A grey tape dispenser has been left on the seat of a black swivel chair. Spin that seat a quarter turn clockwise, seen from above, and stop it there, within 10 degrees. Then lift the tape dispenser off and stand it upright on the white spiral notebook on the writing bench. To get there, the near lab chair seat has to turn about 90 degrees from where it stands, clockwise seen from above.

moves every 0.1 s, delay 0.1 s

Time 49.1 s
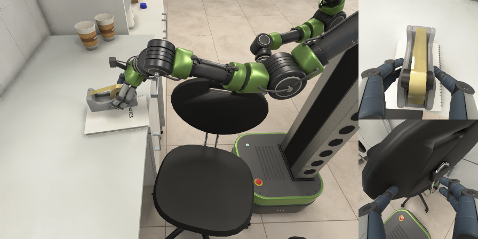C548 R571660428445558440426500568086t500448646i512551647m488551647e667612506 L446624385437577488481500598052t500534645i512465646m488465646e570597377

R543499449499498500500 L501498500
R538498445
R535498442499498500500t500499500
R535498441499498500500
R536498442499498500500t500501500
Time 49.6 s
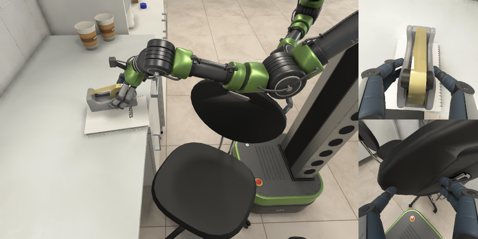C548 R589660406446558439425499566088t500446645i512551647m488551647e649613524 L446625385437577488481500598052t500534645i512465646m488465646e570597377

R535499442500498500500
R532499440500497500500t500502500
R528500438i500495500
R523500436500497500500i500495500
R518501436i500496500
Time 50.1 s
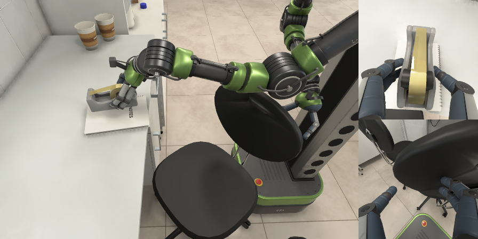C548 R603660380447557437423500564088t500447645i512553647m488551647e632619511 L446624385437577488481500598052t500534645i512465646m488465646e570597377

R513500436500498500500
R507500438500498500500
R503500441500498500500
R499500446500498499500i500501501
R496500452500498499500
